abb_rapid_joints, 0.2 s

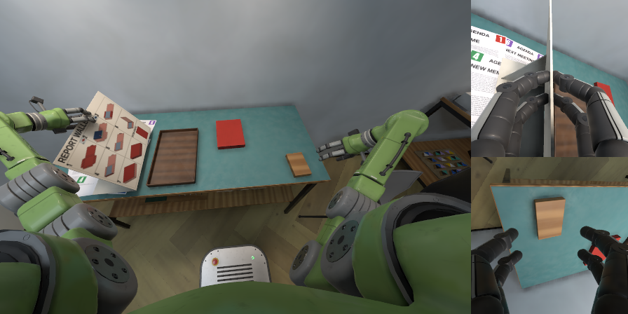R joints 46 -4 88 28 86 -148 -70, 463 -445 186, 26 31 -91, -10 95 30, 84, tips 18 -50 147, 18 50 147, -18 50 147, -18 -50 147. L joints 48 57 21 25 81 -98 89, 686 580 275, 75 -31 -58, 2 -87 49, 0, tips 18 7 146, 18 -5 145, -18 -6 145, -18 6 146. Torso joints 681. Base. Head -5 55. Camera 106 -5 736, 57 -5 -82, -9 -100 0
T_ROB_R: MoveAbsJ [46.0,-4.4,88.0,28.4,85.9,-147.7,-69.7], vmax, fine, tool0;
T_ROB_R: g_MoveTo 83.8;
T_ROB_R: Set_thumb [18.3,-50.0,146.8];
T_ROB_R: Set_index [18.4,49.9,146.8];
T_ROB_R: Set_middle [-18.4,50.1,146.7];
T_ROB_R: Set_ring [-18.4,-49.8,146.8];
T_ROB_L: MoveAbsJ [48.0,56.9,20.5,25.0,81.0,-98.3,88.7], vmax, fine, tool0;
T_ROB_L: g_MoveTo 0.0;
T_ROB_L: Set_thumb [18.3,7.4,145.5];
T_ROB_L: Set_index [18.4,-4.8,145.1];
T_ROB_L: Set_middle [-18.4,-5.8,145.2];
T_ROB_L: Set_ring [-18.4,6.5,145.8];
Set_torso [680.6];
Set_base [0.0,0.0,0.0];
Set_head [-5.0,55.0];

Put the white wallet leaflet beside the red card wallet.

T_ROB_R: g_MoveTo 84.1;
T_ROB_R: Set_thumb [18.3,-49.6,146.8];
T_ROB_R: Set_index [18.4,50.2,146.8];
T_ROB_R: Set_middle [-18.4,50.4,146.6];
T_ROB_R: Set_ring [-18.4,-50.1,146.8];
T_ROB_L: MoveAbsJ [48.0,56.6,21.0,25.0,81.2,-98.7,89.3], vmax, fine, tool0;
T_ROB_L: g_MoveTo 0.1;
T_ROB_L: Set_thumb [18.4,-17.8,129.7];
T_ROB_L: Set_index [18.4,31.0,118.4];
T_ROB_L: Set_middle [-18.4,29.8,119.1];
T_ROB_L: Set_ring [-18.4,-30.1,119.1];
Set_base [-0.1,0.0,0.0];
Set_head [-5.1,54.9];
